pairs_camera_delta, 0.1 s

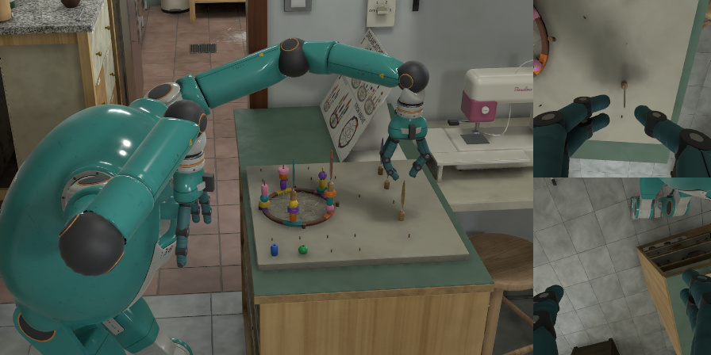R -138 109 1436, 1 88 47, 17 -46 87, 126, tips 0 -75 146, 12 74 147, -12 74 147. L 323 -15 1822, 0 89 46, 100 -4 8, 26, tips 0 22 146, 12 -21 146, -12 -21 146. Base. Camera 1826, -1 -88 -47

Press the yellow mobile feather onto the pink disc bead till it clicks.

R: position x=+0 y=+0 z=+0 | L: position x=+2 y=+9 z=+4 rotation rx=+0.0 ry=+0.0 rz=-0.1 grip=-8 thumb thumb_x=+0 thumb_y=-5 thumb_z=+0 index index_x=+0 index_y=+4 index_z=+1 middle middle_x=+0 middle_y=+4 middle_z=+1
